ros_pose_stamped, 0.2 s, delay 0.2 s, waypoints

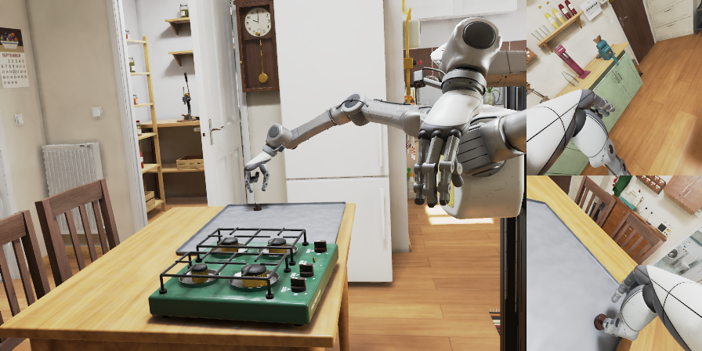R 739 -572 97, -1 1 -100, 98 21 -1, 19, tips 15 26 134, 16 76 135, 6 46 79, -11 44 71. L 270 709 352, 0 -1 -100, -50 -86 1, 104, tips 9 10 133, 25 -112 135, 6 -113 135, -11 -113 131. Base. Camera 429 1548 539, 13 -98 -18, -99 -12 -8
right_pose: {position: {x: 0.7389, y: -0.5722, z: 0.0969}, orientation: {x: -0.628, y: -0.778, z: 0.001, w: 0.008}}
right_gripper: {position: 0.0190}
right_thumb: {thumb_x: 0.0145, thumb_y: 0.0260, thumb_z: 0.1340}
right_index: {index_x: 0.0165, index_y: 0.0758, index_z: 0.1354}
right_middle: {middle_x: 0.0063, middle_y: 0.0464, middle_z: 0.0795}
right_ring: {ring_x: -0.0106, ring_y: 0.0436, ring_z: 0.0712}
left_pose: {position: {x: 0.2695, y: 0.7092, z: 0.3521}, orientation: {x: 0.965, y: -0.260, z: 0.000, w: 0.005}}
left_gripper: {position: 0.1037}
left_thumb: {thumb_x: 0.0088, thumb_y: 0.0099, thumb_z: 0.1331}
left_index: {index_x: 0.0249, index_y: -0.1125, index_z: 0.1348}
left_middle: {middle_x: 0.0065, middle_y: -0.1126, middle_z: 0.1353}
left_ring: {ring_x: -0.0114, ring_y: -0.1132, ring_z: 0.1313}
base: {forward: 0.0000, left: 0.0000, turn_left: 0.000}

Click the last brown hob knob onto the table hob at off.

right_pose: {position: {x: 0.7452, y: -0.5903, z: 0.0711}, orientation: {x: -0.641, y: -0.767, z: -0.001, w: 0.000}}
right_gripper: {position: 0.0198}
right_thumb: {thumb_x: 0.0143, thumb_y: 0.0256, thumb_z: 0.1341}
right_index: {index_x: 0.0163, index_y: 0.0754, index_z: 0.1354}
right_middle: {middle_x: 0.0062, middle_y: 0.0466, middle_z: 0.0797}
right_ring: {ring_x: -0.0106, ring_y: 0.0436, ring_z: 0.0708}
left_pose: {position: {x: 0.2695, y: 0.7102, z: 0.3514}, orientation: {x: 0.964, y: -0.265, z: 0.002, w: 0.006}}
base: {forward: -0.0001, left: -0.0001, turn_left: 0.000}
